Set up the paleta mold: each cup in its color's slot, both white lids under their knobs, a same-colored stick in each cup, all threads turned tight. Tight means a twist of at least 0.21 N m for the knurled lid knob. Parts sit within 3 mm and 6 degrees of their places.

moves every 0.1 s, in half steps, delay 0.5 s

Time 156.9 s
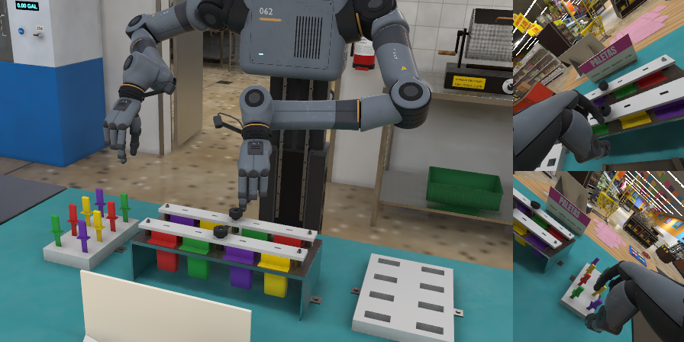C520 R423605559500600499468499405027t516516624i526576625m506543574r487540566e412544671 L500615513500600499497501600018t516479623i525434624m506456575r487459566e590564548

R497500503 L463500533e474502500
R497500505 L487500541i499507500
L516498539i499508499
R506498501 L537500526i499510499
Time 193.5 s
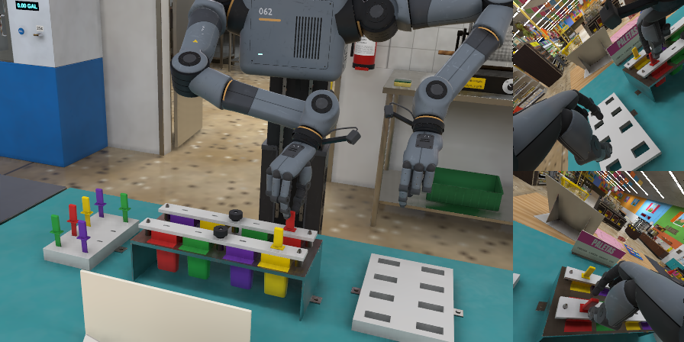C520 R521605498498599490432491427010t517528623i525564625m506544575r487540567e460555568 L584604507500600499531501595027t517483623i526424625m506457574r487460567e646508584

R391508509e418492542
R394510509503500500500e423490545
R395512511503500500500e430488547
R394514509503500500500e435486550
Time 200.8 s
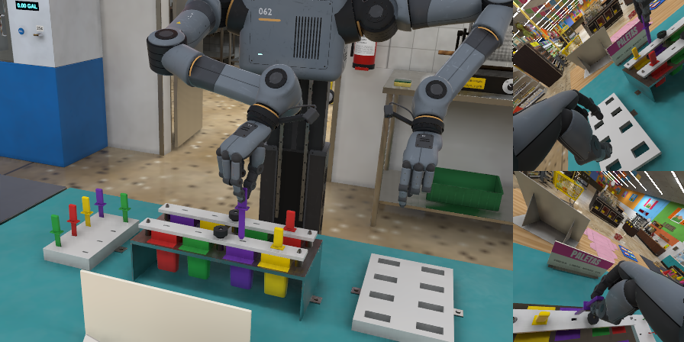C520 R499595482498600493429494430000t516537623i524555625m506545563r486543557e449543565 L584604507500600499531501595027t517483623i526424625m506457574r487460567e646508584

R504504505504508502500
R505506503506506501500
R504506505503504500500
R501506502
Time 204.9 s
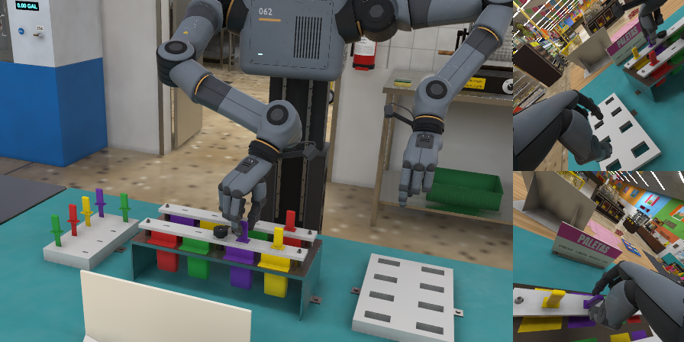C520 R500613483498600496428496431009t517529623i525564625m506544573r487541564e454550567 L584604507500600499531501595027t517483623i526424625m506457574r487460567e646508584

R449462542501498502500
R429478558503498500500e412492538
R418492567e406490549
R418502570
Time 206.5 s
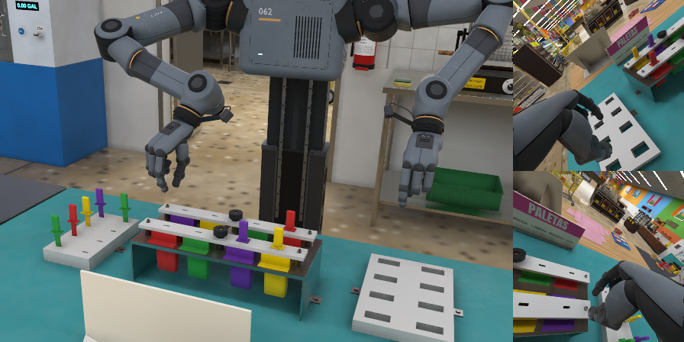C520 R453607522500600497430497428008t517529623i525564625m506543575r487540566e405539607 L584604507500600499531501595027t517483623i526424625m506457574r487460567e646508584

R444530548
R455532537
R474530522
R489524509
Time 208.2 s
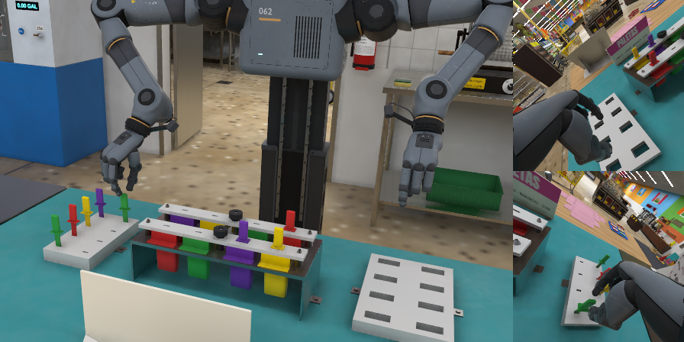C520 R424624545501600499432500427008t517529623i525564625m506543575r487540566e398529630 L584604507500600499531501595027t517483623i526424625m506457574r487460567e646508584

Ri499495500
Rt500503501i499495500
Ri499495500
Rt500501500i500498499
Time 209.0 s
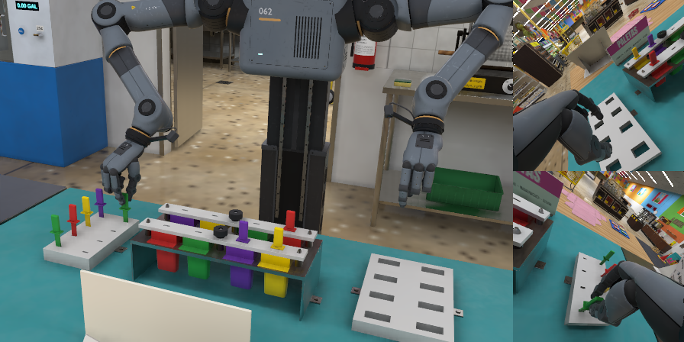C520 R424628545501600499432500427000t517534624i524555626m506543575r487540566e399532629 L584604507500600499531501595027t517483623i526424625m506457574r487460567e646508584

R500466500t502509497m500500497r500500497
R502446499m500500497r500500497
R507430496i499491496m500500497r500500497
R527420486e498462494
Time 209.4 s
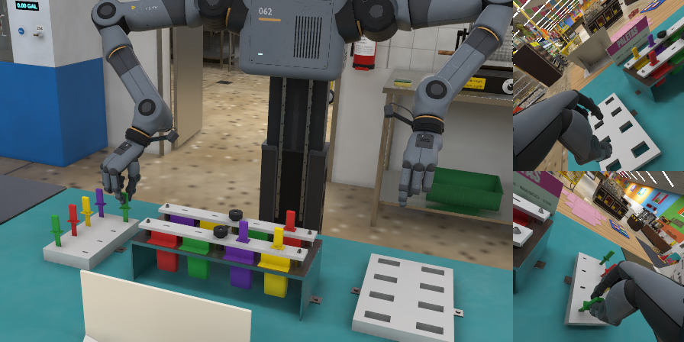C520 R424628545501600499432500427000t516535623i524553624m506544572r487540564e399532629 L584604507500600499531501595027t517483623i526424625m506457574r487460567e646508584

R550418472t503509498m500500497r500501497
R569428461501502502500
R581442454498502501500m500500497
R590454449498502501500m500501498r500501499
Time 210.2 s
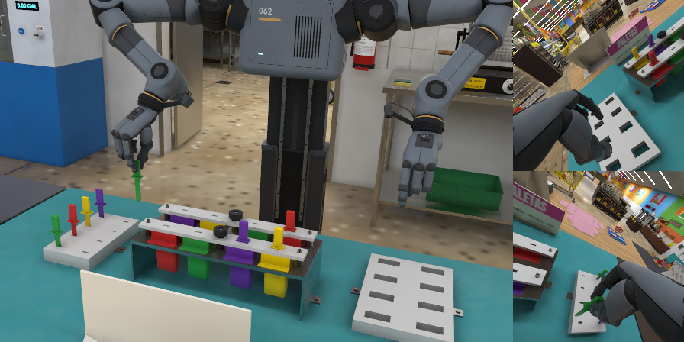C520 R440601536500600498431498427000t516535623i524553624m506544565r487541557e399526623 L584604507500600499531501595027t517483623i526424625m506457574r487460567e646508584

R596472447497502500500e558528406
R596474447497502500500e565520408
R595476448497502500500e571514413
R596476450497502500500e579512420
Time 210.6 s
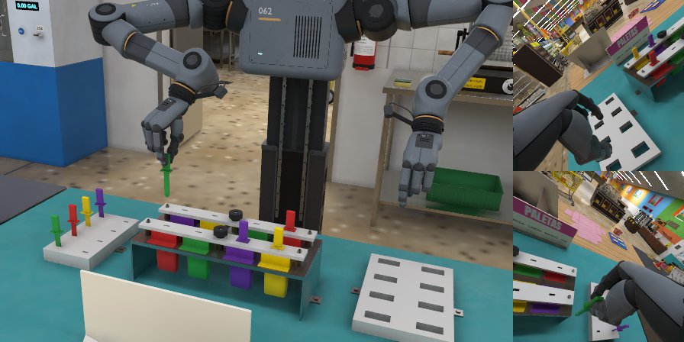C520 R458595527499600497430497428000t516535623i524553624m506545564r487542557e405536604 L584603507500600499531501595027t517483623i526424625m506457574r487460567e646508584

R593480450497502500500e581506428
R590490452497502500500e583504437
R584500454e583506447
R569520464497500500500e570510463
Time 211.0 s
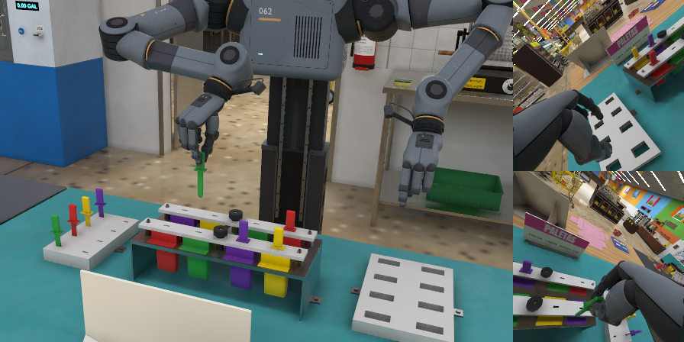C520 R479589515499600496429496429000t516535623i524553624m506545564r487542557e419541584 L584604507500600499531501595027t517483623i526424625m506457574r487460567e646508584

R549534475e552512478
R525536487e529514492
R507528496e510510500
R498516501
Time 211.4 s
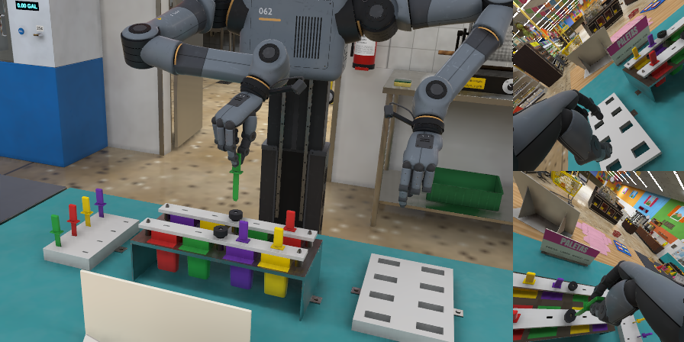C520 R498587505498600495428495431000t516535623i524553624m506545564r487542557e437542570 L584604507500600499531501595027t517483623i526424625m506457574r487460567e646508584

hold
hold
hold
hold
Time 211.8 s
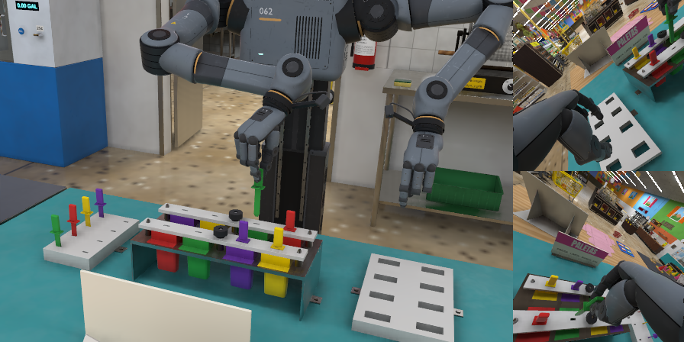C520 R505594502498600494428495431000t516535623i524553624m506545564r487542557e444544567 L584604507500600499531501595027t517483623i526424625m506457574r487460567e646508584

R498502501500502500500
R498506504500504500500
R498508504500506497500
R500508503500506497500
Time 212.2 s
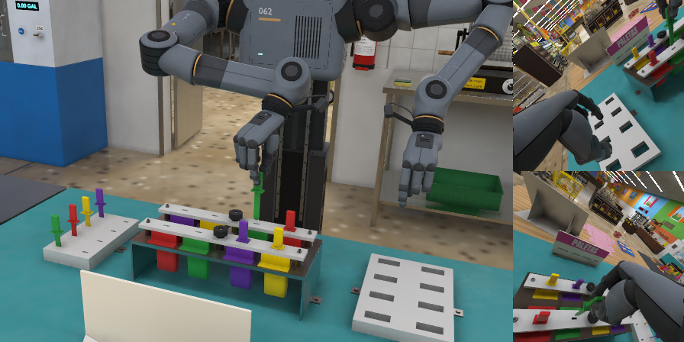C520 R505594502499600494428495431000t516535623i524553624m506545564r487542557e444544568 L584604507500600499531501595027t517483623i526424625m506457574r487460567e646508584

R501508502
R501508502500502500500
R501508502500502500500
R501508502
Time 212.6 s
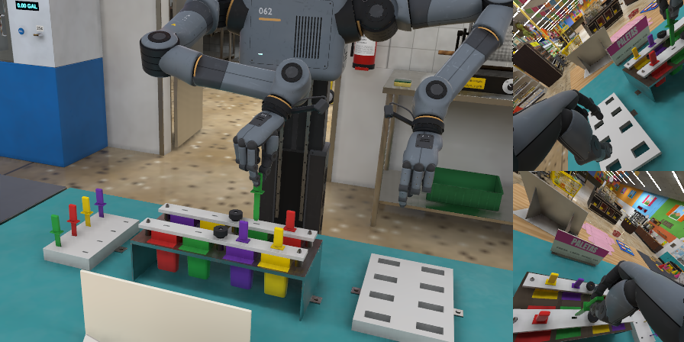C520 R505595502500600494426496433000t516535623i524553624m506545564r487542557e444545568 L584604507500600499531501595027t517483623i526424625m506457574r487460567e646508584

R498506501t504510497i499491497m500500499r500501499
hold
R500500500
hold
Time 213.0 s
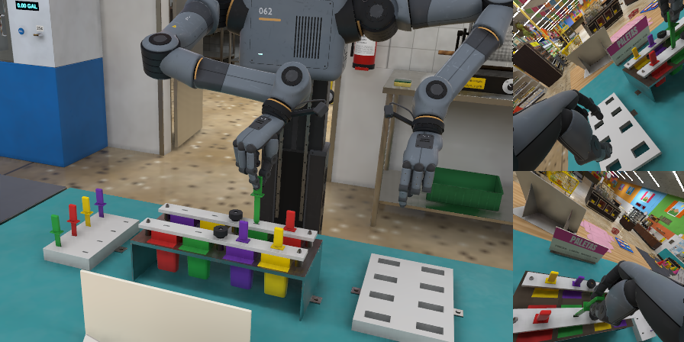C520 R505597502500600494425496434000t516535623i524553624m506545564r487542557e445546568 L584604507500600499531501595027t517483623i526424625m506457574r487460567e646508584

hold
R498510501
R498524501
R500538503
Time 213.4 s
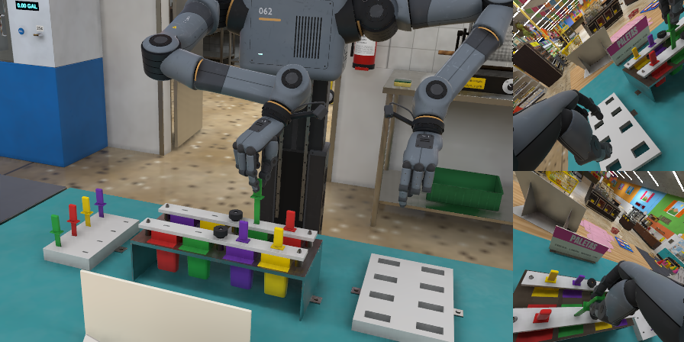C520 R505598502500600494425496434000t517535623i524554625m506545563r486543556e445547568 L584604507500600499531501595027t517483623i526424625m506457574r487460567e646508584

R500544500
R501546502499496498500
R501546504499494498500e499510506
R501536504500494500500
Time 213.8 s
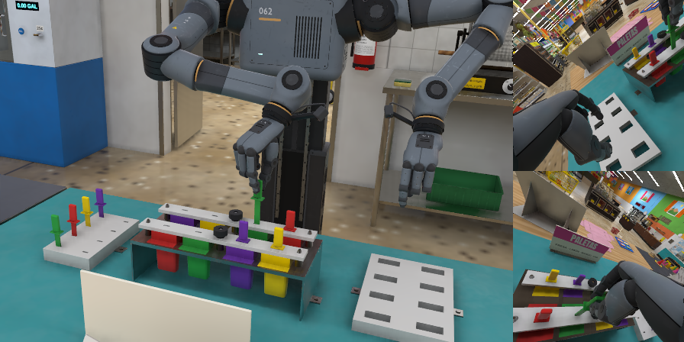C520 R505601502500600494425496434000t517535623i524554625m506545563r486543556e445548568 L584604507500600499531501595027t517483623i526424625m506457574r487460567e646508584

R500522503500496500500
hold
hold
hold
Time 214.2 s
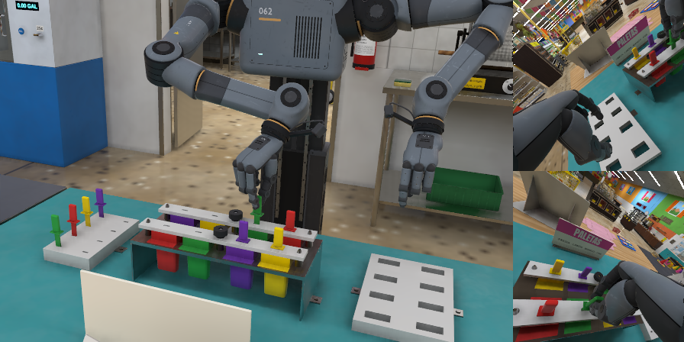C520 R505610503500600494426496433000t517535623i524554625m506545563r486543556e446551570 L584604506500600499531501595027t517483623i526424625m506457574r487460567e646508584

R498504501500492500500
R498506501500486500500
R500506503500484500500
R500508503500486500500t501509497
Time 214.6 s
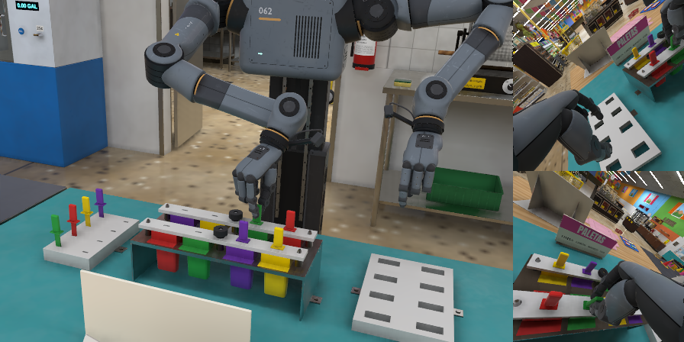C520 R505613503500600494427496431000t517535623i524554625m506545563r486543556e446552570 L584604506500600499531501595027t517483623i526424625m506457574r487460567e646508584

hold
R500508503503496500500
hold
hold
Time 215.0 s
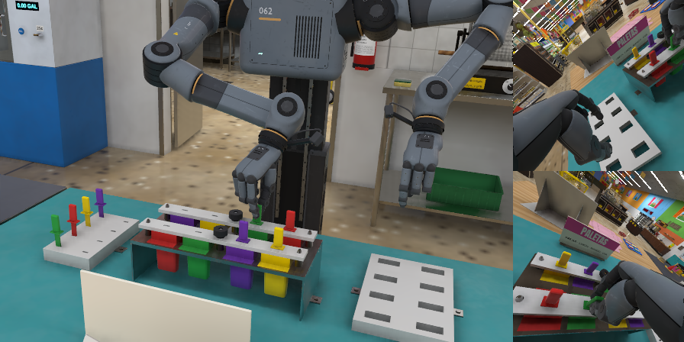C520 R505613503500600493433495426000t517536623i524554625m506545563r486543556e444551571 L584604507500600499531501595027t517483623i526424625m506457574r487460567e646508584

R500500500500500500500
hold
hold
hold
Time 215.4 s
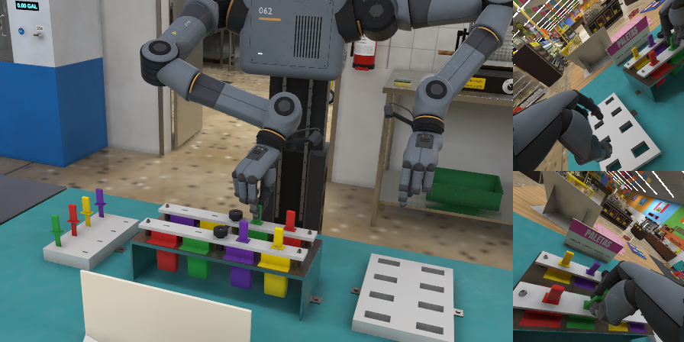C520 R505613503501600494436495423000t517536623i524554625m506545563r486543556e443551571 L584604507500600499531501595027t517483623i526424625m506457574r487460567e646508584

R500500500
hold
hold
hold
Rt502508498
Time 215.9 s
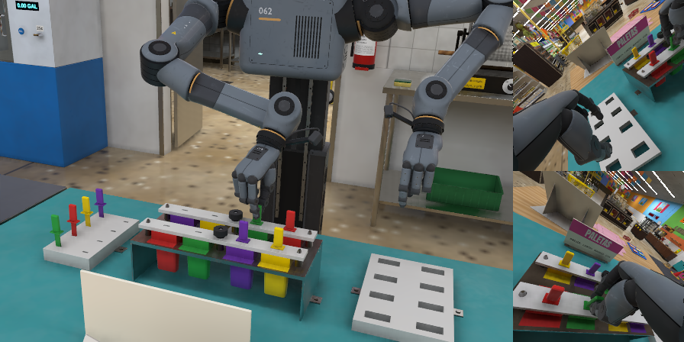C520 R505613502501600493436495423000t517536623i524554625m506545563r486543556e443551571 L584604507500600499531501595027t517483623i526424625m506457574r487460567e646508584

R500502503t501504499i500495498
R498506504t500500499i500501500
Rt500499500
R500506503t500498500i500501500
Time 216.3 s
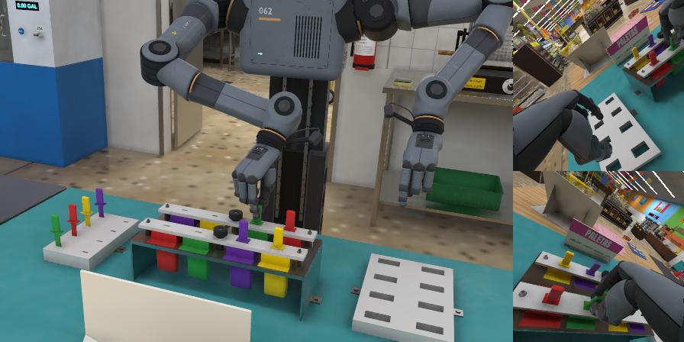C520 R505613502501600494436495423000t517536623i524554625m506545563r486543556e443551571 L584604507500600499531501595027t517483623i526424625m506457574r487460567e646508584

Rt500498500i500501499
Rt500496500i500503500
Rt500493501i501510500m500499505r500498504
Ri501508500m500498507r500499505
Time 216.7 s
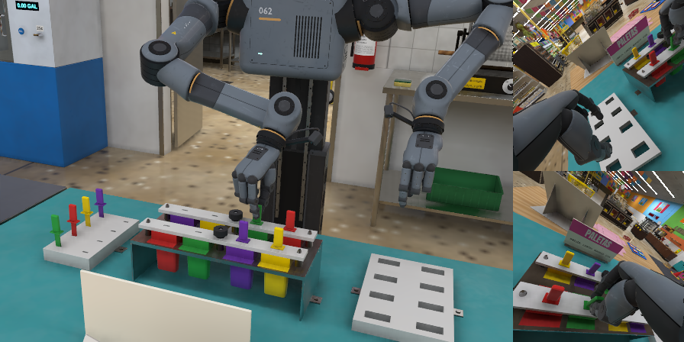C520 R505613503501600494436495423000t516535622i524556625m506545563r486543556e443551571 L584603507500600499531501595027t517483623i526424625m506457574r487460567e646508584

Rt500498501i500504500m500500509r500499505
Rr500499506
Rm500501504r500499505
Rr500499504
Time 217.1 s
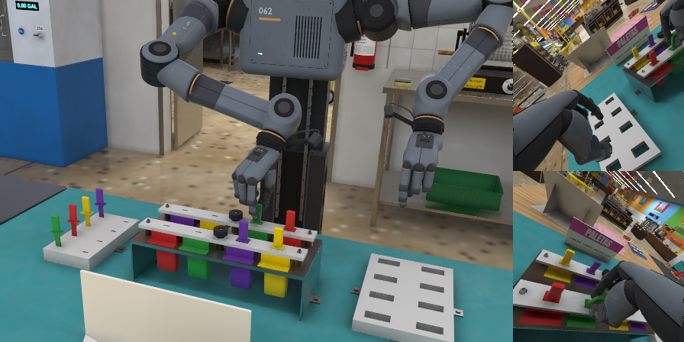C520 R505614503501600494436496423005t516530623i525560625m506544564r486542557e443551571 L584604507500600499531501595027t517483623i526424625m506457574r487460567e646508584

R498490501
R498476501m500500501
R493460501
R480446501
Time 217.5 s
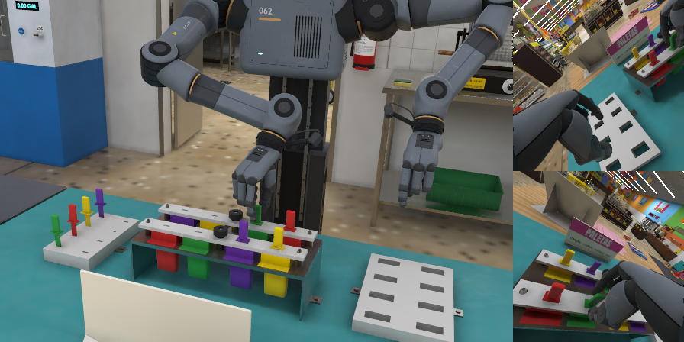C520 R505614503501600494436496423010t516528624i525564625m506544573r487541564e443551571 L584604507500600499531501595027t517483623i526424625m506457574r487460567e646508584

R454446504502502499500
R423456507503502500500e437468524
R401474509e425466535
R393488508503502500500
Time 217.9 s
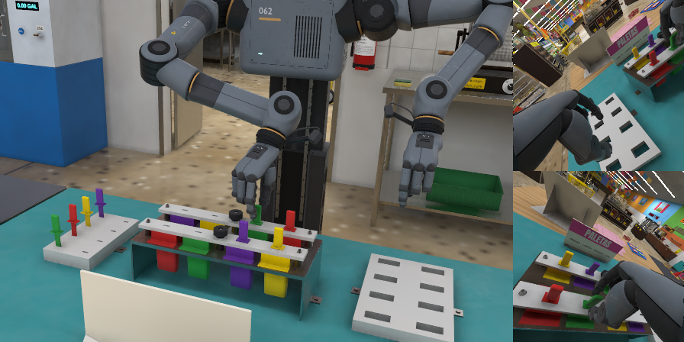C520 R505611503501600494436495423009t516528624i525564625m506544574r487540566e441550571 L584604507500600499531501595027t517483623i526424625m506457574r487460567e646508584

R392502511
R394508509
R394512509501502502500e443478557
R392516511503502500500e451474553
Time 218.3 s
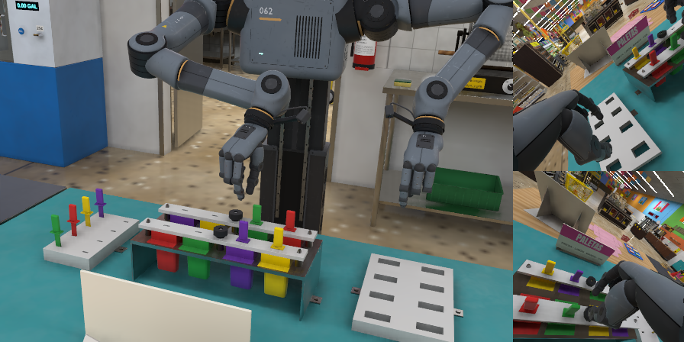C520 R493600504501600494436496424009t516528624i525564625m506544575r487540566e429543576 L584604507499600499531501595027t517483623i526424625m506457574r487460567e646508584

R392518511503502500500e455476555
R392518511e460480556
R392516511500502500500e466480553
R392516511503502500500e471478550
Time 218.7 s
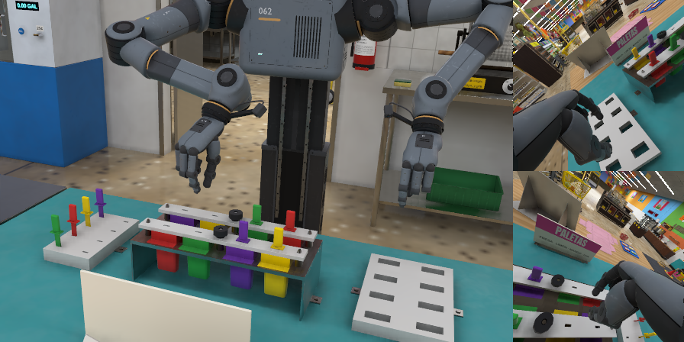C520 R470601506501600496435497424009t516528624i525564625m506544575r487540566e415540588 L584603507500600499531501595027t517483623i526424625m506457574r487460567e646507584

R394516509e477480545
R393516508501502502500e480480542
R395518508500502500500e484480537
R397520510502502499500
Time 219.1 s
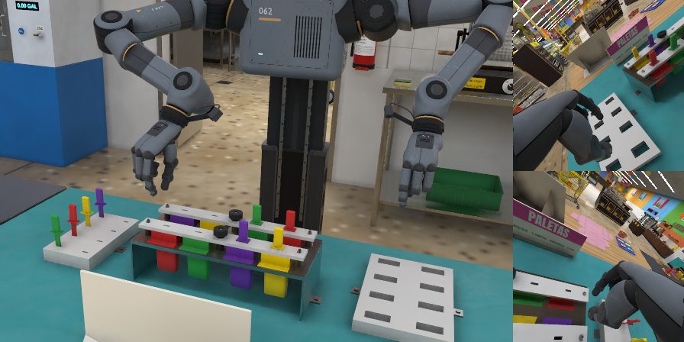C520 R444605508501600497434498425009t516528624i525564625m506544575r487540566e407535600 L584604507500600499531501595027t517483623i526424625m506457574r487460567e646508584

R400520510
R404524509501502502500
R415528507
R433532506
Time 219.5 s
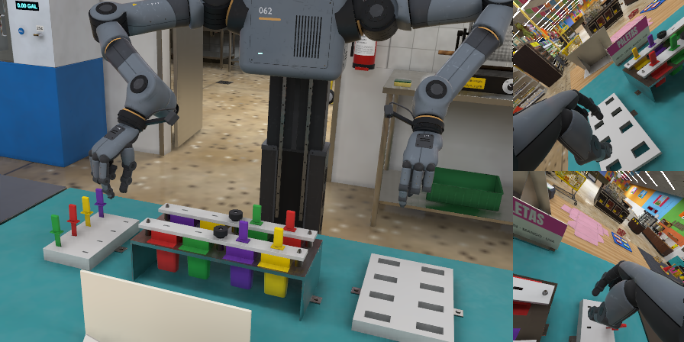C520 R424608510500600499433499426009t516528624i525564625m506544575r487540566e402531608 L584604507500600499531501595027t517483623i526424625m506457574r487460567e646508584

R457532504
R478528502
R493516501
R498508501500502500500
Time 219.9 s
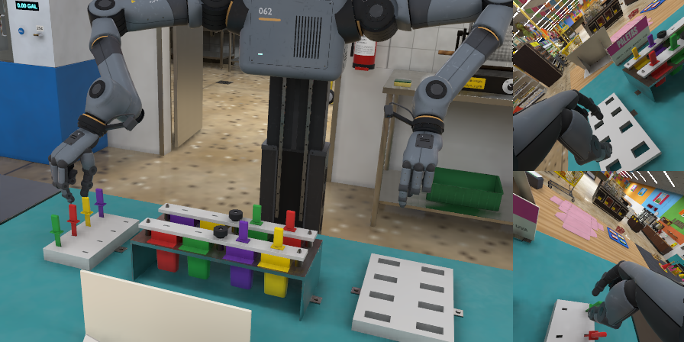C520 R401614511500600500432500427009t516528624i525564625m506544575r487540566e401530613 L584603507500600499531501595027t517483623i526424625m506457574r487460567e646508584

hold
hold
hold
R500508497500496500500
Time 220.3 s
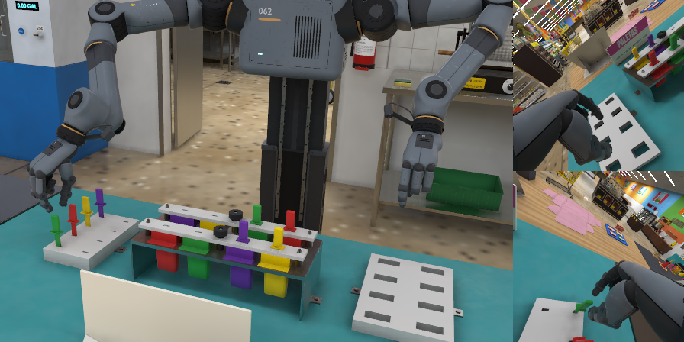C520 R395620512500600500432500427009t516528624i525564625m506544575r487540566e401533613 L584603507500600499531501595027t517483623i526424625m506457574r487460567e646508584

R501518494
R501528494499496498500
R500530497t501504500i500497500
R500526500t500506500i499494500
R500520500t500506500e504506492
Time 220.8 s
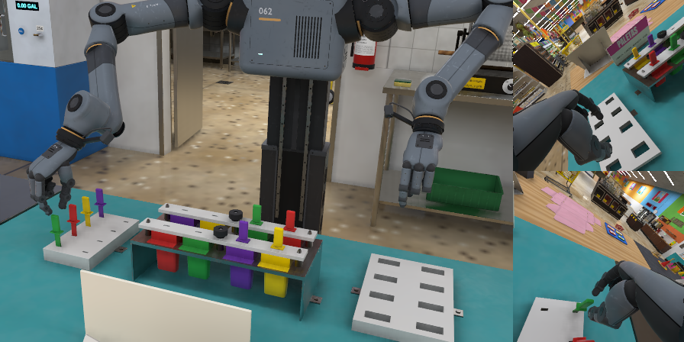C520 R395620512501600500432500427009t516528624i525564625m506544575r487540566e402533612 L584604507500600499531501595027t517483623i526424625m506457574r487460567e646508584

Rt500506500i499494500
Rt500506500i499494500
Rt500506500i499494500
Rt501503498i500496498
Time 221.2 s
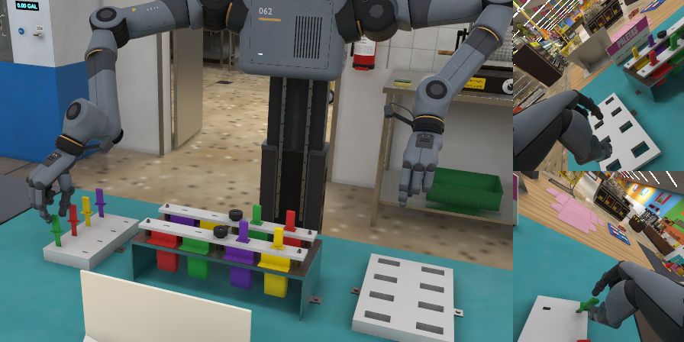C520 R395627511501600500434501425005t517531624i525561625m506544575r487540566e403537611 L584604507500600499531501595027t517483623i526424625m506457574r487460567e646508584

Rt501507497i499492496m500500498r500500499
Rt502511496i499489495m500500497r500500497
Rm500500497
Rm500500497r500500497
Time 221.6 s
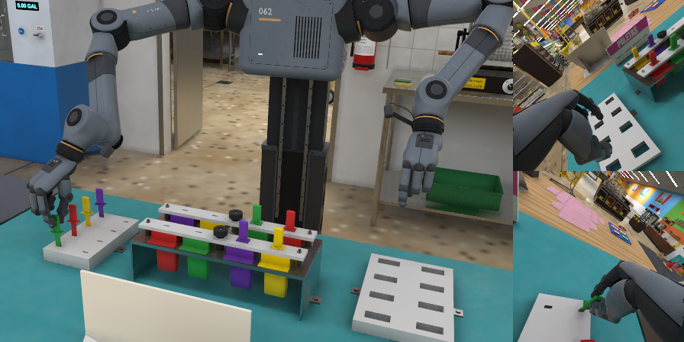C520 R395628511501600500433500425000t516536624i524556626m506544575r487540566e403537610 L584604507500600499531501595027t517483623i526424625m506457574r487460567e646508584

R501498502m500500497r500500497
R501486502m500500497r500500497
R500470500
R499450498m500500497r500500497
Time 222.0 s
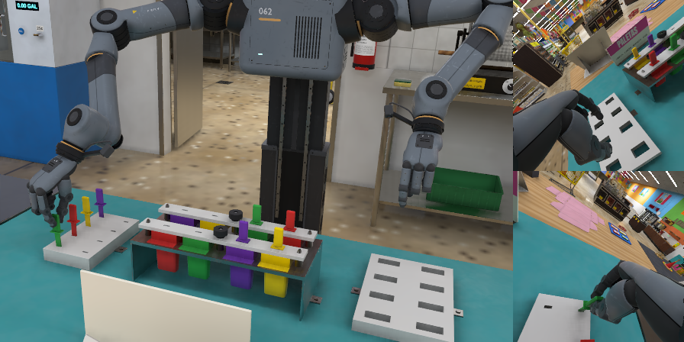C520 R395628511501600500433500425000t516537623i524555625m506544572r487540564e403537610 L584604507500600499531501595027t517483623i526424625m506457574r487460567e646508584

R504436499
R517420496m500500497r500501498
R534414491
R554418484500502500500m500501498r500501499
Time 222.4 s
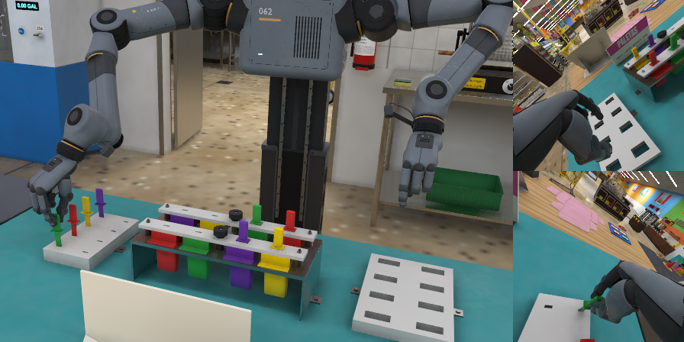C520 R395626511501600499433500425000t516537623i524555625m506544569r487540561e402535611 L584604507500600499531501595027t517483623i526424625m506457574r487460567e646508584

R573428479500504500500e503478482
R586442476498504501500e507486468
R595452474t503510497i499489496m500500499r500501499
R599464473500502500500
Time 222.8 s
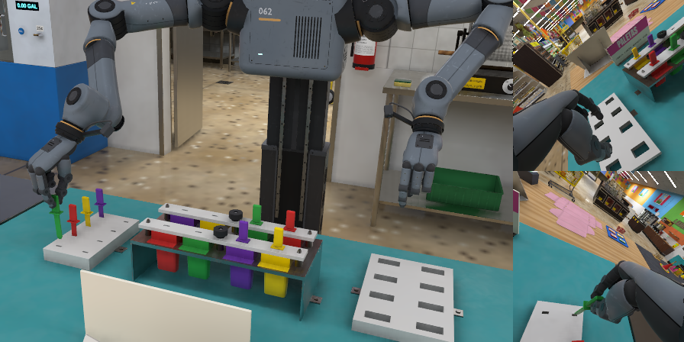C520 R397611510501600499433500425000t516537623i524555625m506544565r487541558e400528614 L584603507500600499531501595027t517483623i526424625m506457574r487460567e646508584

R598468471498504501500
R601474472498504501500
R604476472e530510439
R604478472498502501500e536506434
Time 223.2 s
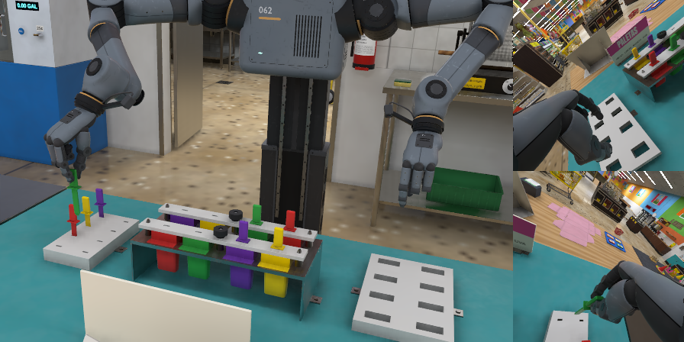C520 R413597506500600498432499427000t516537623i524555625m506545564r487541557e402525609 L584604507500600499531501595027t517483623i526424625m506457574r487460567e646508584

R602480470498504501500
R601482472497504500500
R599486473497502500500
R595496474498502501500e557514440
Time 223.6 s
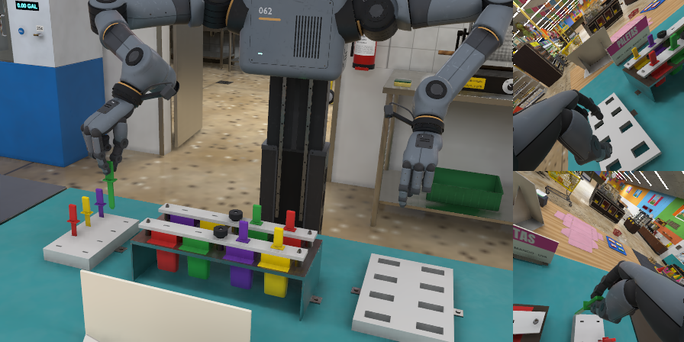C520 R435590500500600497430498429000t516537623i524555625m506545563r486542556e407528597 L584603507500600499531501595027t517483623i526424625m506457574r487460567e646508584

R589508476498502501500e558510445
R572524480497502500500
R550538488
R525536495
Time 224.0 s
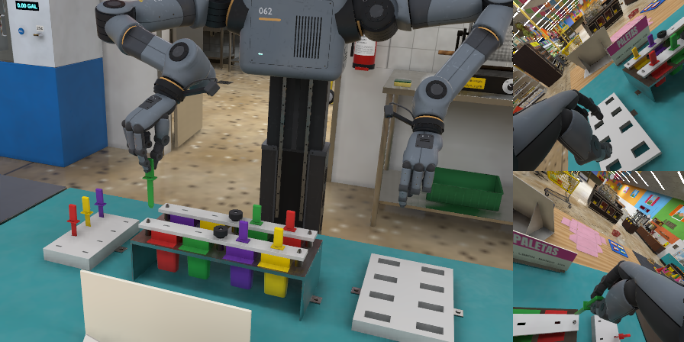C520 R457586494499600495428496430000t516537623i524555625m506545563r486542556e417531583 L584604507500600499531501595027t517483623i526424625m506457574r487460567e646508584

R507528499
R498514501t504511497r500501500
hold
R500500500
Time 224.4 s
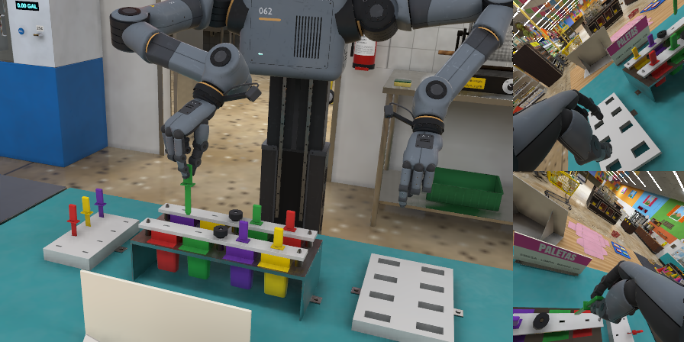C520 R474589490499600494427495431000t516537623i524555625m506545563r486542556e428535574 L584604507500600499531501595027t517483623i526424625m506457574r487460567e646508584

hold
hold
hold
hold
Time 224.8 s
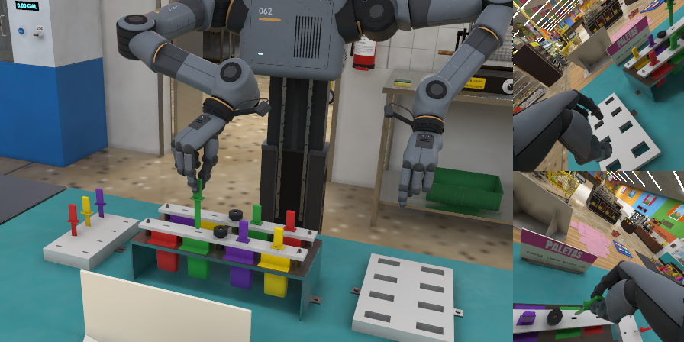C520 R476594489499600494427495431000t516537624i524555625m506545563r486543556e429537573 L584603507500600499531501595027t517483623i526424625m506457574r487460567e646508584

R501500502
R503502503501502502500
R504504505
R504506505
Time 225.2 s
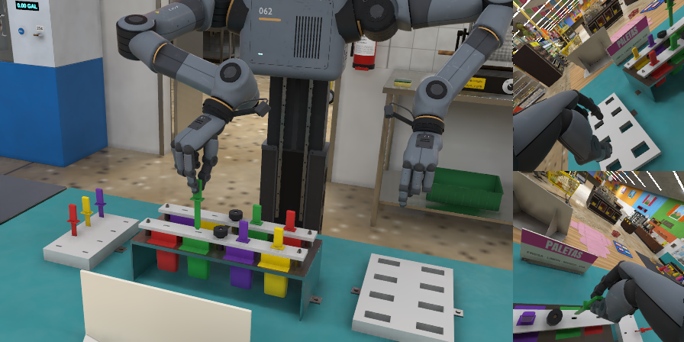C520 R476594489499600494427495431000t516537624i524555625m506545563r486543556e429537573 L584604507500600499531501595027t517483623i526424625m506457574r487460567e646508584

R503508503501500502500
R501508502
R498506501
R498508501
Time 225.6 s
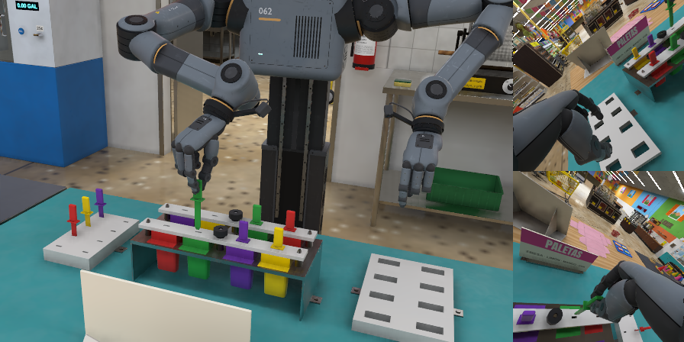C520 R476595490498600494427495432000t516537624i524555625m506545563r486543556e429537573 L584604507500600499531501595027t517483623i526424625m506457574r487460567e646508584

hold
R500504500
hold
hold
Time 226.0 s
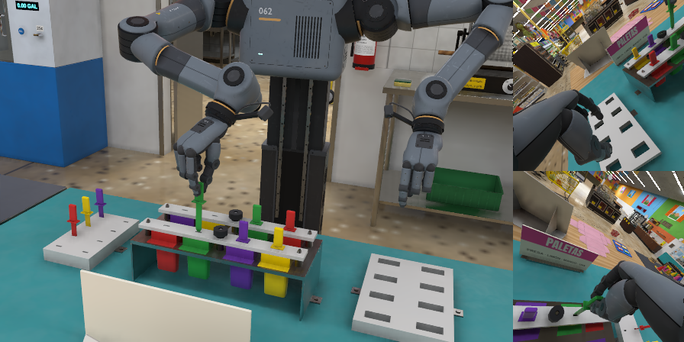C520 R477596490497600495427495432000t516537624i524555625m506545563r486543556e430538573 L584604507500600499531501595027t517483623i526424625m506457574r487460567e646508584

hold
R501510502
R501522502
R498536501
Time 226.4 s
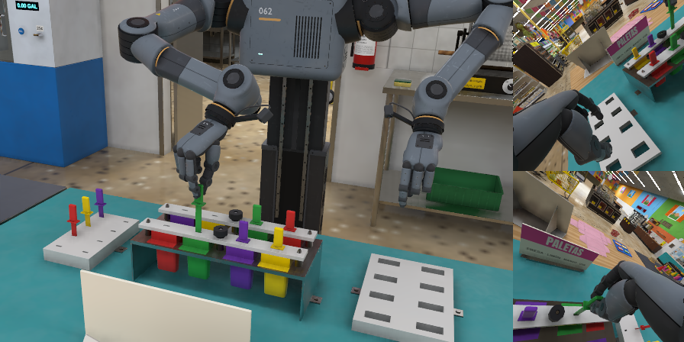C520 R477597490497600495427495432000t516537624i524555625m506545563r486543556e430538573 L584604507500600499531501595027t517483623i526424625m506457574r487460567e646508584

R498546501
R501548502500496500500e505516503
R501544502500494500500e503510503
R500534503499494498500
R500524503499496498500
